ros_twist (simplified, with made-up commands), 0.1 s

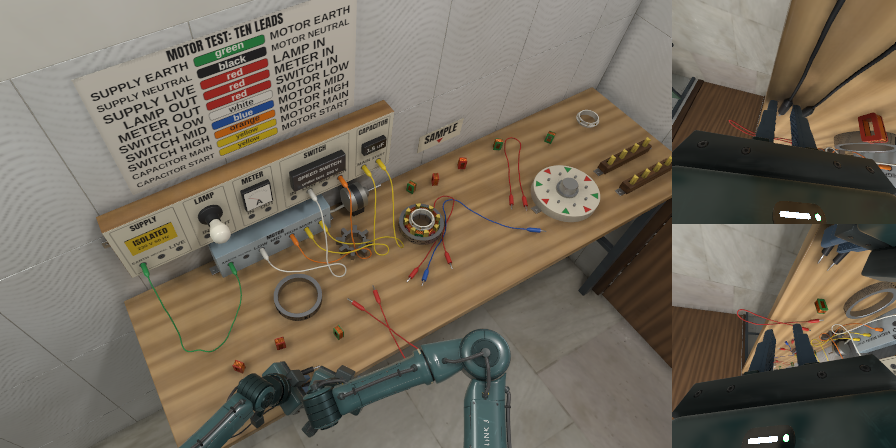R 440 -210 146, 33 -47 -82, 82 58 0, 26. L 509 -134 21, 8 -57 -82, 99 11 1, 20. Base. Camera 124 -16 1288, 50 -26 -83, -47 -88 -1

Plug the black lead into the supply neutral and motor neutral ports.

right_twist: {linear: {x: 0.000, y: 0.000, z: 0.000}, angular: {x: 0.00, y: 0.00, z: 0.00}}
right_gripper: {position: 0.026}
left_twist: {linear: {x: -0.001, y: -0.014, z: -0.012}, angular: {x: 0.00, y: 0.00, z: 0.00}}
left_gripper: {position: 0.020}
cmd_vel: {linear: {x: 0.000, y: 0.000}, angular: {z: 0.00}}
